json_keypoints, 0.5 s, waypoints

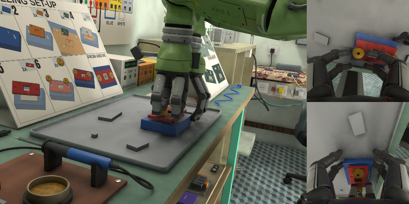R 451 -69 25, 1 14 -99, -100 1 0, 72, tips 18 -44 147, 18 44 146, -18 45 146, -18 -45 146. L 436 34 43, 0 0 -100, 19 -98 0, 33, tips 18 24 131, 18 -25 130, -18 -21 130, -18 21 130. Base. Camera 231 619 222, 37 -90 -24, -91 -40 8
{"right": {"points": [450.6, -85.6, 144.2, 497.2, -69.8, 25.5, 405.6, -68.7, 25.1], "thumb": [18.4, -43.7, 146.7], "index": [18.4, 43.9, 146.4], "middle": [-18.4, 44.5, 146.5], "ring": [-18.4, -44.9, 146.5]}, "left": {"points": [436.1, 34.0, 162.6, 440.9, 8.2, 42.5, 430.9, 60.7, 42.7], "thumb": [18.0, 24.5, 130.7], "index": [18.4, -24.9, 130.5], "middle": [-18.4, -21.0, 130.2], "ring": [-18.4, 21.3, 130.3]}, "base": [0.0, 0.0, 0.000]}

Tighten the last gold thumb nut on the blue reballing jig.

{"right": {"points": [450.6, -85.9, 144.4, 497.4, -69.9, 25.8, 405.4, -69.0, 25.3], "thumb": [18.4, -43.9, 146.4], "index": [18.4, 44.2, 146.4], "middle": [-18.4, 4.7, 137.4], "ring": [-18.4, -4.8, 137.4]}, "left": {"points": [449.6, 19.7, 162.6, 473.6, 14.1, 42.5, 425.1, 25.4, 42.6], "thumb": [18.0, 22.8, 130.8], "index": [18.4, -22.9, 130.5], "middle": [-18.4, -22.5, 130.2], "ring": [-18.4, 22.8, 130.4]}}
